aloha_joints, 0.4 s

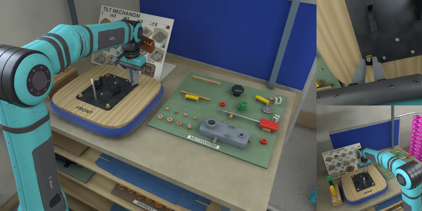R joints 35 5 102 0 73 9, 582 -366 81, 0 1 -100, 70 72 0, 18. Base. Camera -415 -235 739, 76 -18 -63, -24 -97 -1
[0.614, 0.089, 1.784, 0.005, 1.269, 0.156, 0.16, 0.000, 0.000, 0.000]

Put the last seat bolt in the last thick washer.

[0.683, 0.047, 1.774, 0.005, 1.321, 0.088, 0.16, 0.000, 0.000, 0.001]
